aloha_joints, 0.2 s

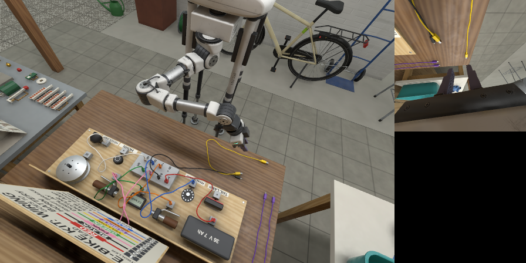R joints 28 82 -81 122 -86 67 -12, 559 344 968, -13 56 -82, -97 -24 -2, 30. Torso joints 641. Base. Camera 1041 255 1658, -54 -16 -83, -41 91 9
[0.485, 1.439, -1.414, 2.128, -1.498, 1.166, -0.202, 0.27, 0.641, 0.000, 0.000, 0.000]

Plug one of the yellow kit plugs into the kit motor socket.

[0.515, 1.272, -1.553, 2.247, -1.822, 0.951, 0.018, 0.27, 0.640, 0.000, 0.000, 0.000]
